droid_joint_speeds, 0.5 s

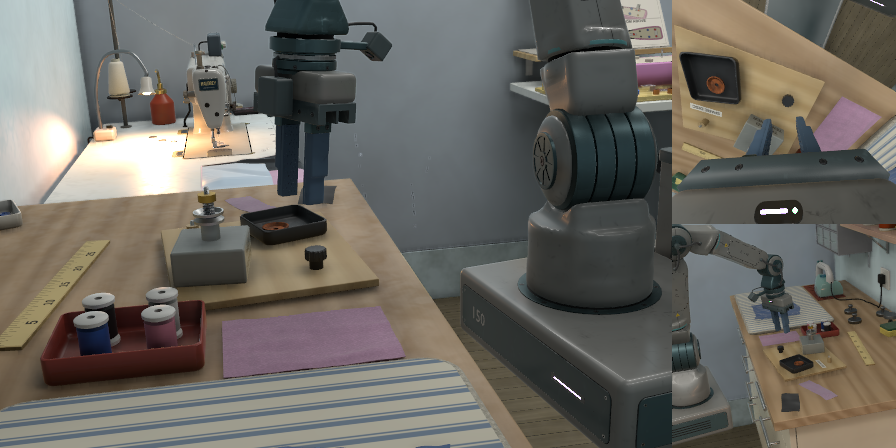R joints 100 17 110 126 -20 55 0, 408 -2 99, 10 1 -99, -36 93 -3, 34. Torso joints 442. Camera 609 788 310, -27 -91 -30, -95 30 -5

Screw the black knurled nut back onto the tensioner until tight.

[-0.53, -0.08, -0.58, 0.05, 0.07, -0.05, -0.32, 0.68, 0.000]
